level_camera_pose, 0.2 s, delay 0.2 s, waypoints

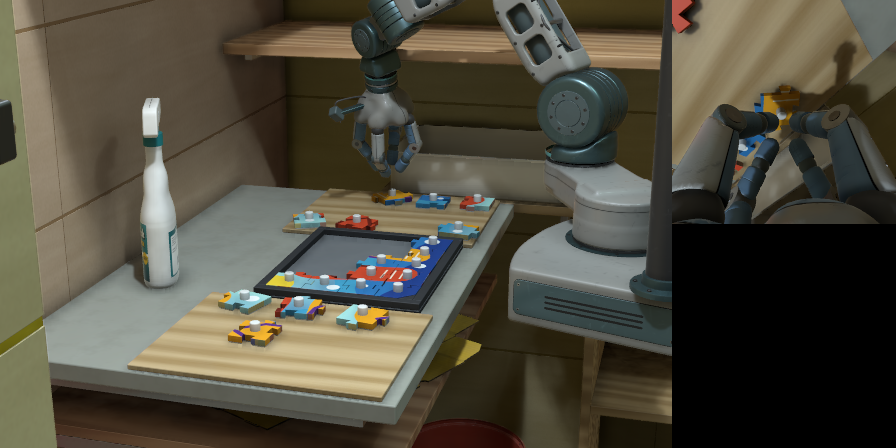R 91 528 2048, 9 96 26, 32 -27 91, 23, tips 0 -21 158, 21 0 158, 0 21 157, -21 0 158. Base. Camera 614, 0 30 95, 100 2 0
R523632762509596526532473591023t500500500i500500500m500500500r500500500 B500500500

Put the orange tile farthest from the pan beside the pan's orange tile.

R524641764508596526530473591022t500500499r501500499
